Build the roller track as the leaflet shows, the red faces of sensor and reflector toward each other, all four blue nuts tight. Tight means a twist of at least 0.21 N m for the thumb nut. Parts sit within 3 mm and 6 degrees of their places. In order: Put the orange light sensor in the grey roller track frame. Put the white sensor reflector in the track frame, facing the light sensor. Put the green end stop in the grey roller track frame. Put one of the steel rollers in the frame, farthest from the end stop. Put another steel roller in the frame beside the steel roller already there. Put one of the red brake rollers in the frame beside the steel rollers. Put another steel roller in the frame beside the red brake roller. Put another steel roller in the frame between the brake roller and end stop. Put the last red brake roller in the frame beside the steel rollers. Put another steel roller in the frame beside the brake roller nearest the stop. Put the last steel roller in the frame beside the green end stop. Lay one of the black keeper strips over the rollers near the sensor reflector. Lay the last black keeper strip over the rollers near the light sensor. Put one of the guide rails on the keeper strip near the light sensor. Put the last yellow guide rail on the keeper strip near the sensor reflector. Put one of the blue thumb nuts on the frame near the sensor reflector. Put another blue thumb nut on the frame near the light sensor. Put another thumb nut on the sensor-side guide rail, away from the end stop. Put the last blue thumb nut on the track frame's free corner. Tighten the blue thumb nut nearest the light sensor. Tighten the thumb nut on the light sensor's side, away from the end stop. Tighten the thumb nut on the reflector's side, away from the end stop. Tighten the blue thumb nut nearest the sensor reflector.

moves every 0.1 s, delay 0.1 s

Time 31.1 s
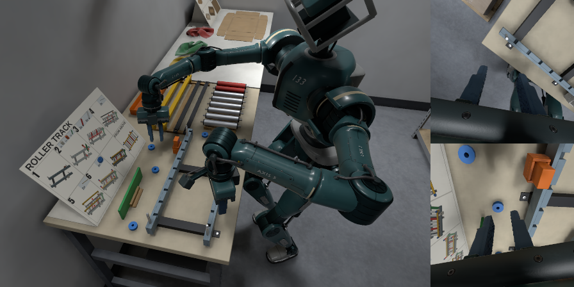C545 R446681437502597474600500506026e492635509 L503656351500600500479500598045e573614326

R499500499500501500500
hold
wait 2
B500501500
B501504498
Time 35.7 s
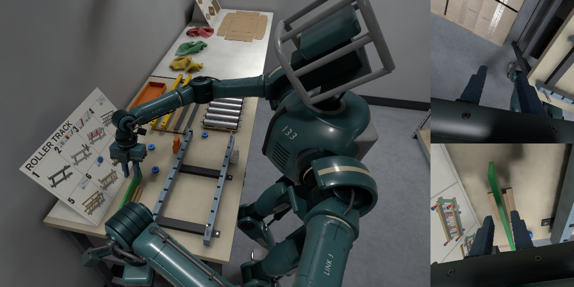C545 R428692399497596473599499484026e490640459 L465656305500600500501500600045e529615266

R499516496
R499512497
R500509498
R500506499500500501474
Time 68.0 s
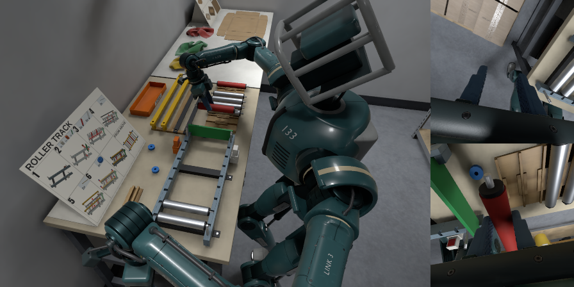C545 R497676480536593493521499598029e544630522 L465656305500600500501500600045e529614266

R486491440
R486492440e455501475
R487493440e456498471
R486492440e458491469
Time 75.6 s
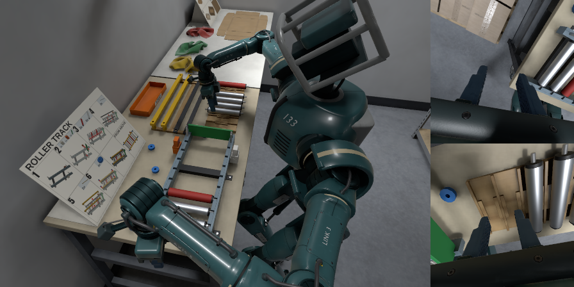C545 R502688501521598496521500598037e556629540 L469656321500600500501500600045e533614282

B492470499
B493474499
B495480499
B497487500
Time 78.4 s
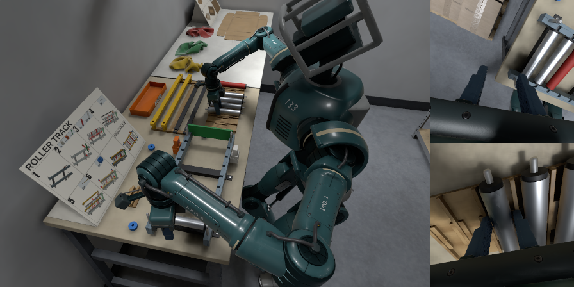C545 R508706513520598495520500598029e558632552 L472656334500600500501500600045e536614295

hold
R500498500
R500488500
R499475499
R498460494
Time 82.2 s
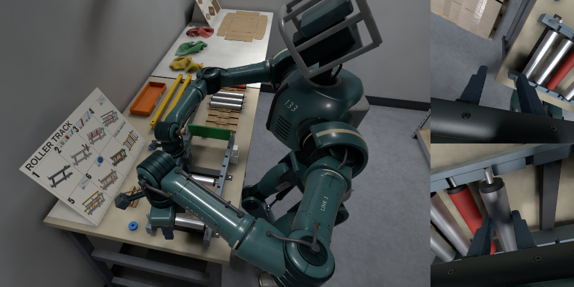C545 R478693399521598496522500598029e496637470 L472656334500600500501500600045e536615295

R500509500
R500508500
R500508500
R500507500
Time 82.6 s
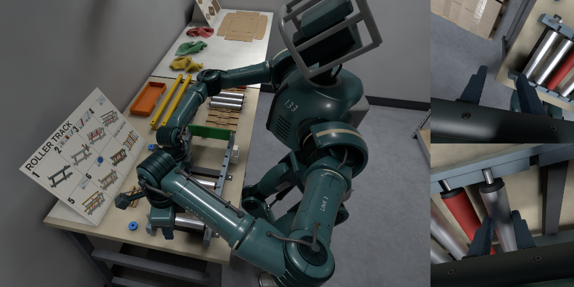C545 R478696399521598495522500598029e496638470 L472656334500600500501500600045e536615295

R500506500
R500504500
hold
hold
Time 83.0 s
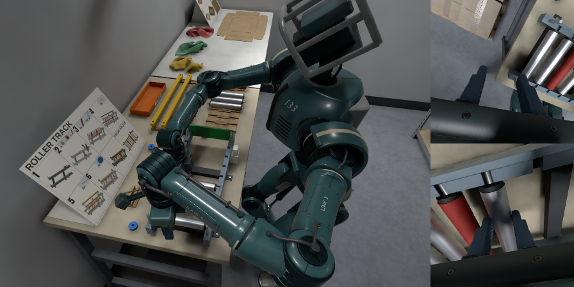C545 R478699399521598495522500598029e496640470 L472656334500600500501500600045e536615295

R500502500500500501515
R500502500500500501508
hold
hold
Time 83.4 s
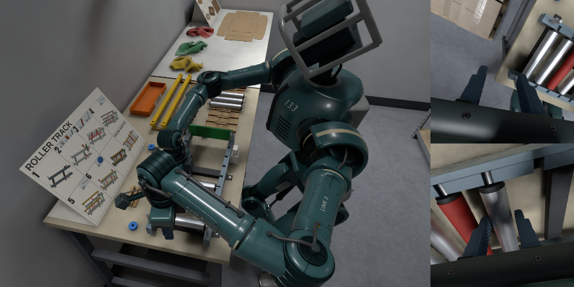C545 R478699398521598495522500598037e496640470 L472656334500600500501500600045e536615295

R500494500
R500484500
R501471503
R502459507500500499500
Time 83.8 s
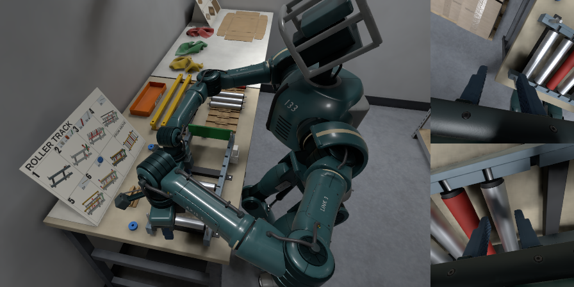C545 R478692399520598495522500598037e496636471 L472656334500600500501500600045e536615295

R504456519
R508463534500500498500
R511475547500500497500
R512488555500500497500
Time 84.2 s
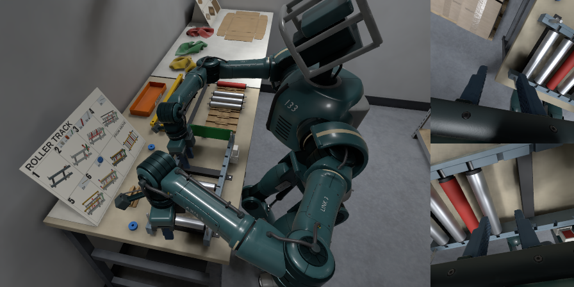C545 R480678409522598495522500598037e495630479 L472656334500600500501500600045e536615295

R513499558500500497500
R513504559499500497500
R513506560499499497500
R513506560500499497500
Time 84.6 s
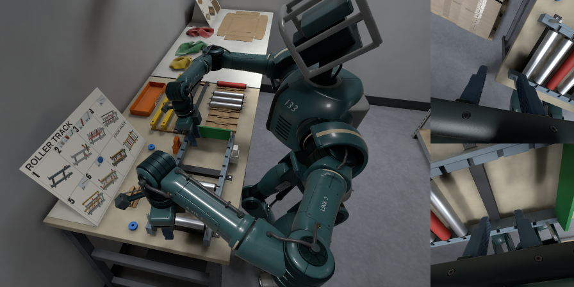C545 R487677438525597494522501598037e503631509 L472656334500600500501500600045e536615295

R513506559500500496500
R513506559
R513505559500500497500
R513505559500499497500
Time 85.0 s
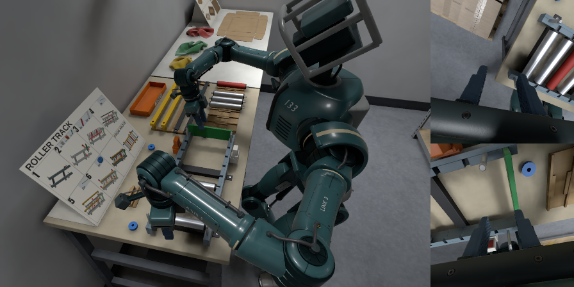C545 R492679460528596494522500598037e513632525 L472656334500600500501500600045e536615295

R513505559500499497500
R513505559500500497500
R513505558500500497500
R513505559500500498500
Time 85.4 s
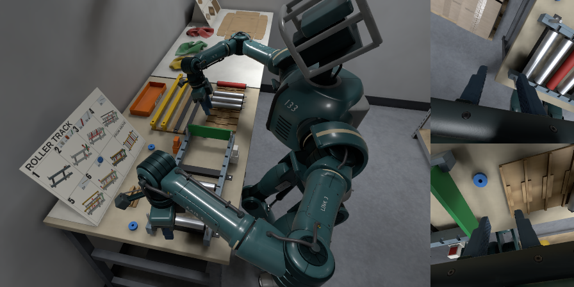C545 R498681488532595493521500598037e535633544 L472656334500600500501500600045e536615295

R513505558500500498500e540493520
R513506559500500497500
R513510556
R512516551500499498500
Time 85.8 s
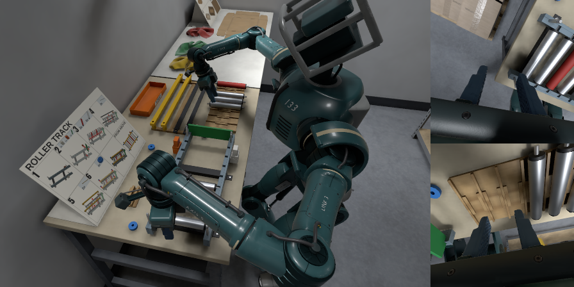C545 R503684510535594493521500598037e548631550 L472656334500600500501500600045e536614295

R509519541
R506521526500500499500
R503518512
R500514505
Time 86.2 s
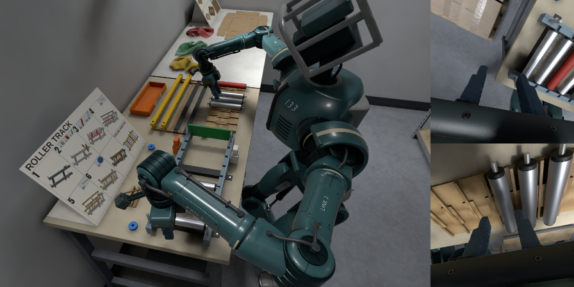C545 R507692525536593492521500598037e557631552 L472656334500600500501500600045e536615295

R500509501
R500506500
R500503500
hold
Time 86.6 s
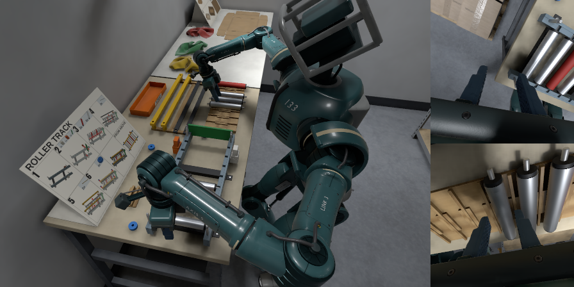C545 R507696525536593492521500598037e557631552 L472656334500600500501500600045e536614295

hold
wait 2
R501508499500499500500
R503515499
R505517499499499500500
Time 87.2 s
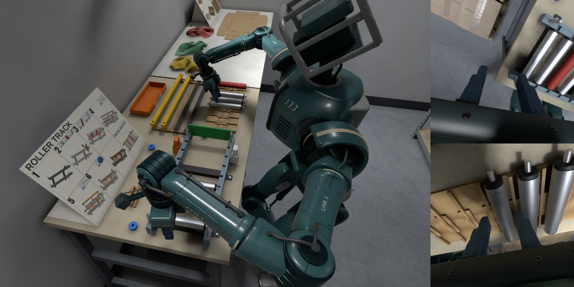C545 R507699525536593493520500598037e557632552 L472656334500600500501500600045e536614295

R506515499
R505513499
R503509499
R502505500
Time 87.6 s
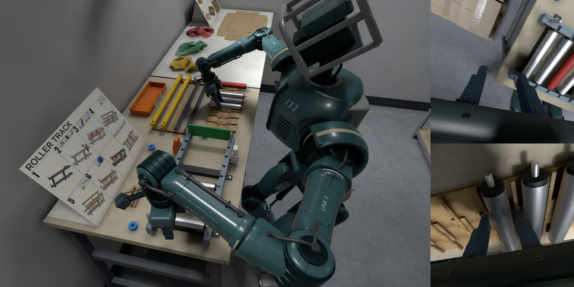C545 R509704525536593492520501598037e557632552 L472656334500600500501500600045e536614295

R502503500500500500481
R501502500
hold
hold
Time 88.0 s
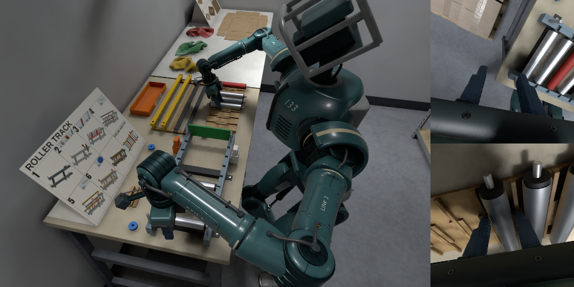C545 R510705525536593492520501598037e558633552 L472656334500600500501500600045e536614295

hold
hold
hold
hold
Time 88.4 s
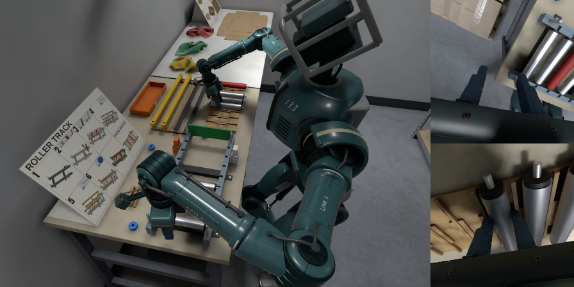C545 R510705525536593492520501598029e558633552 L472656334500600500501500600045e536614295

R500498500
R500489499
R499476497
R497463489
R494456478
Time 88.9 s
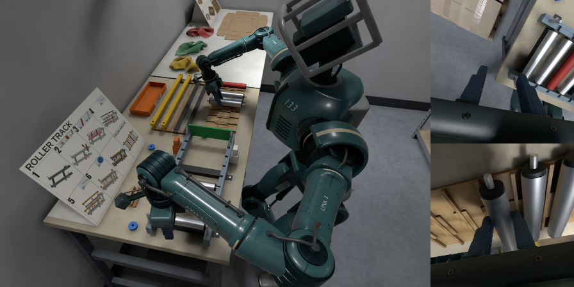C545 R509696523536593492520501598029e559631553 L472656334500600500501500600045e536614295

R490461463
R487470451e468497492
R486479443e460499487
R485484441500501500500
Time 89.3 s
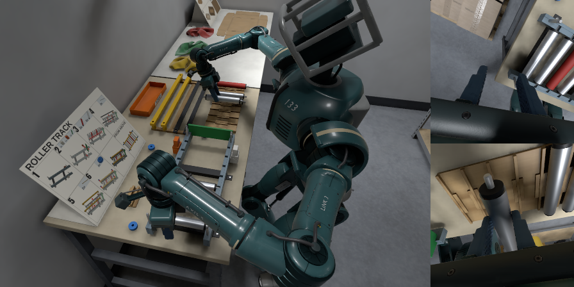C545 R504682503536593493519500598020e546630549 L472656334500600500501500600045e536614295

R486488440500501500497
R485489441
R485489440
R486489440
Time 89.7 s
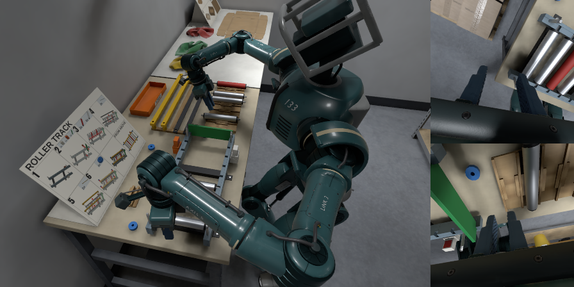C545 R498678481536593493520500598017e531632542 L472656334500600500501500600045e536614295

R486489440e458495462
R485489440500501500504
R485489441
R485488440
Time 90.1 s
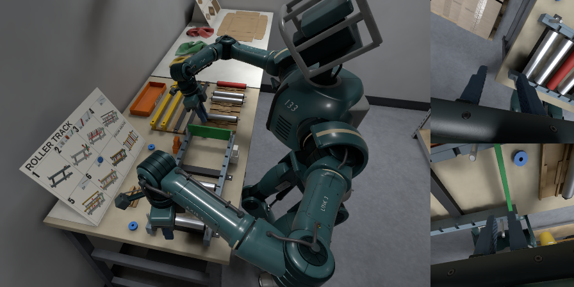C545 R492673455537593493521500598020e513630526 L472656334500600500501500600045e536615295

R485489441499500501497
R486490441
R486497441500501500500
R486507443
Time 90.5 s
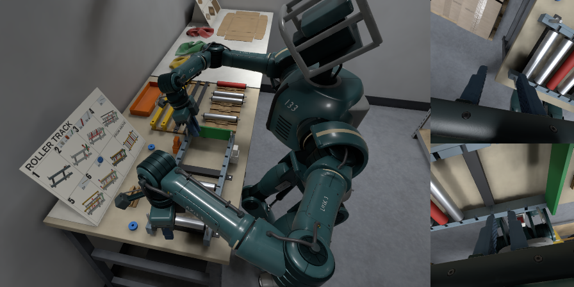C545 R486668430537593492521500598018e500628503 L472656334500600500501500600045e536615295

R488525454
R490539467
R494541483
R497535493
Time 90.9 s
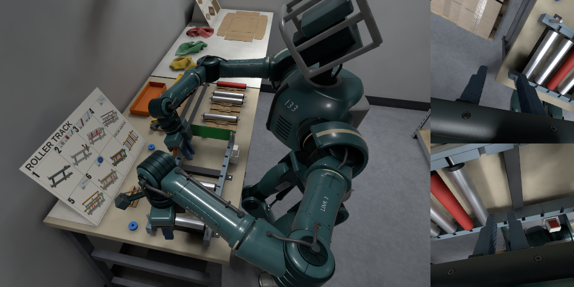C545 R481682411538592492521499598018e495633481 L472656334500600500501500600045e536615295

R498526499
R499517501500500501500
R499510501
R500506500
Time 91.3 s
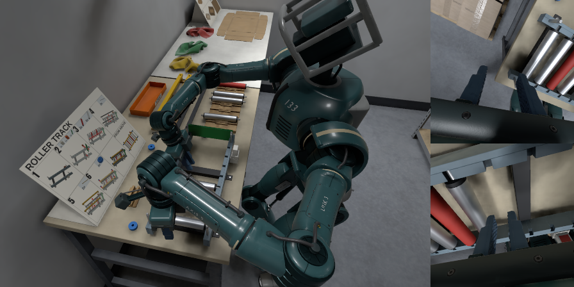C545 R481690411537592492522500598018e496637481 L472656334500600500501500600045e536615295

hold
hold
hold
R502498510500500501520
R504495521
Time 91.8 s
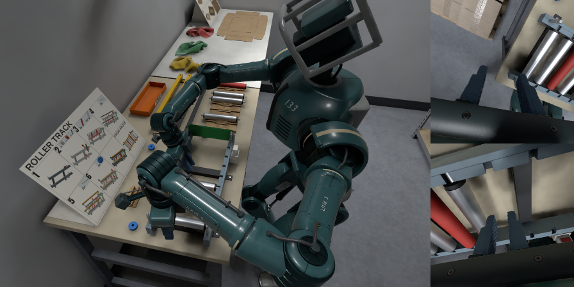C545 R481690411537593492522500598018e496637483 L472656334500600500501500600045e536615295

R507492534500500502500
R509490544500499502500
R510489551501499502500
R511488554501500502500
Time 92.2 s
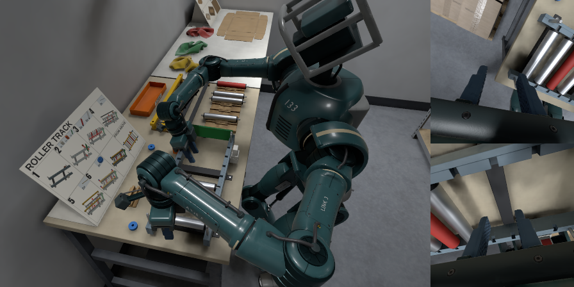C545 R484687427534594492521501598038e499635501 L472656334500600500501500600045e536615295

R512487555501500503500
R512487556501499503500
R512487556501499502500
R512487556501499502500
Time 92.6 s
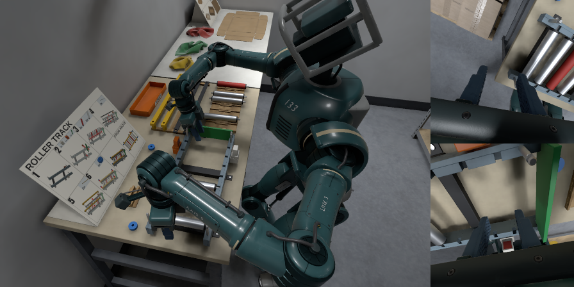C545 R489681450529596494521500598038e510632522 L472656334500600500501500600045e536615295

R512487557501499502500
R512488556500499502500
R512488556500500502500
R512491556501500502500
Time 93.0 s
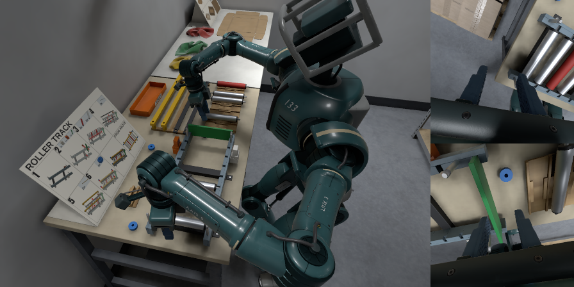C545 R494677471525597494520501598038e523630536 L472656334500600500501500600045e536615295

R512501555501499502500
R511514551501499503500
R508529540
R505538526501500501500
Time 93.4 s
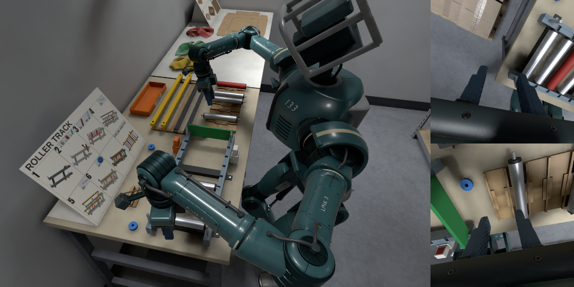C545 R500679497520598495519501598038e546630549 L472656334500600500501500600045e536615295

R502536514e509503503
R501528506
R500519502
R500514500
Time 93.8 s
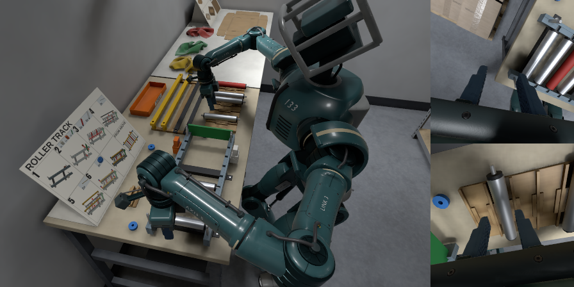C545 R501693502520598496519500598038e548631550 L472656334500600500501500600045e536614295

R500508500
R500505500
hold
hold
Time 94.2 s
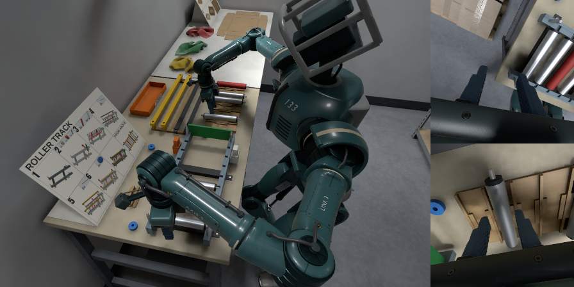C545 R501696502520598496519500598038e548632550 L472656334500600500501500600045e536614295

R500500500
hold
R500501500
R502507500500499500500
R504514500
R505516499
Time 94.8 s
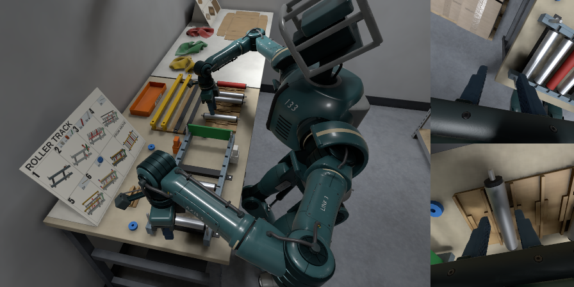C545 R501699502520598496518500598038e548633550 L472656334500600500501500600045e536614295

R504515499
R503513499
R502510500
R501506500
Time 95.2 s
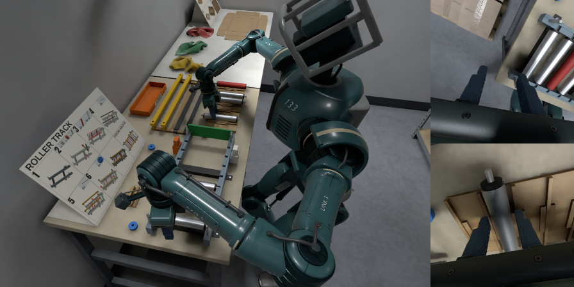C545 R503704502520598496518501598038e549634550 L472656334500600500501500600045e536614295

R501503500500500500480
hold
R500501500
hold
